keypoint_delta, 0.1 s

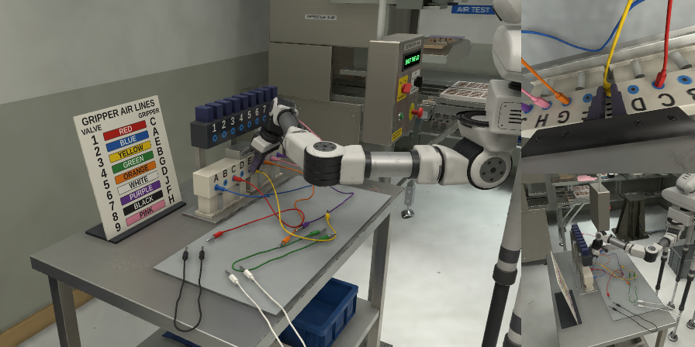R -18 541 1478, -37 90 24, -53 1 -85, 11. Base. Camera 652, 0 35 93, 100 0 0

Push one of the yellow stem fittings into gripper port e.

R501500499507500510494500490 B500500500
